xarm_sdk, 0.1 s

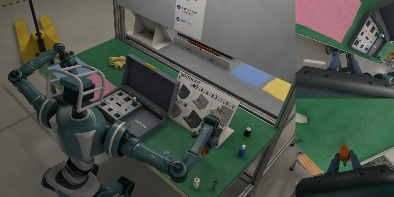R 306 -587 889, 1 0 -100, 58 82 0, 31. L 392 330 993, 0 -47 -88, 1 -88 47, 30. Base. Camera -728 -761 2094, 68 35 -65, 46 -89 1
right.set_servo_cartesian([305.9, -586.6, 889.0, 179.9, 0.3, 144.8])
right.set_gripper_position(243)
left.set_servo_cartesian([391.9, 330.0, 993.4, 151.9, 0.4, 0.2])
left.set_gripper_position(233)
base.move(0.0, 0.0, 0.0)

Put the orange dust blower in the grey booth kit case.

right.set_servo_cartesian([313.4, -556.4, 908.2, 179.6, -0.2, 144.8])
right.set_gripper_position(213)
base.move(-0.1, 0.3, 0.0)
